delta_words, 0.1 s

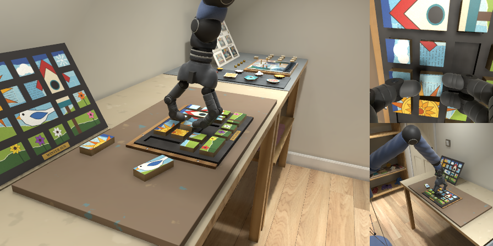R 22 342 840, -13 99 -6, 90 9 -43, 29, tips 0 -27 159, 15 25 160, -15 25 160. Base. Camera 1190, 1 38 93, 100 -3 0

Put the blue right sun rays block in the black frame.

R left 1 down 4 near 2 tipaway 4 tipright 5 close 15t500505498i500496498m500497499 B500500500
